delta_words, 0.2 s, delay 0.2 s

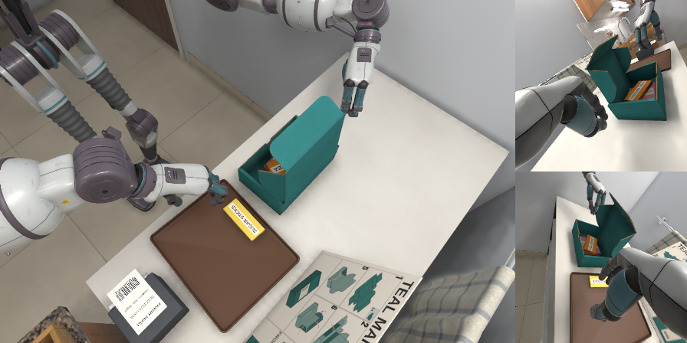R -148 696 281, 0 100 0, 98 0 19, 61, tips 21 17 154, 30 99 155, 6 98 155. L 237 707 541, -5 93 -37, 12 37 92, 0, tips 21 -50 153, 30 -64 155, 6 -63 154. Base. Camera 820, 0 89 45, 100 0 0

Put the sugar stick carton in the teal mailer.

R right 53 down 24 near 17 tipaway 1 ccw 17t500500500i500500500m500501500 L right 1 down 1 tipaway 0 open 1t501498500i500503499 B500500500
